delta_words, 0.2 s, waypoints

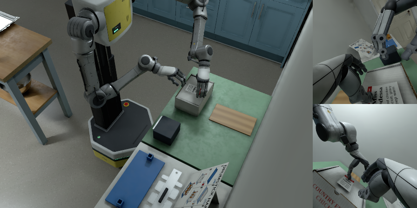R 122 1284 1170, 54 81 -22, 76 -58 -28, 30, tips 15 28 135, 25 74 135, 7 74 136, -11 75 131. L 228 1325 1134, -8 93 -37, 4 37 93, 60, tips 12 -12 133, 25 -88 135, 6 -89 135, -12 -89 132. Base. Camera 1449, -1 78 62, 100 1 0

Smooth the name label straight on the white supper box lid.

R left 17 up 15 near 42 tipright 3 open 19t498489500i500510500m500511500r500511500 L left 14 down 4 away 8 tipaway 0 open 6t499506500i500500500m500500500r500500500 B500500500
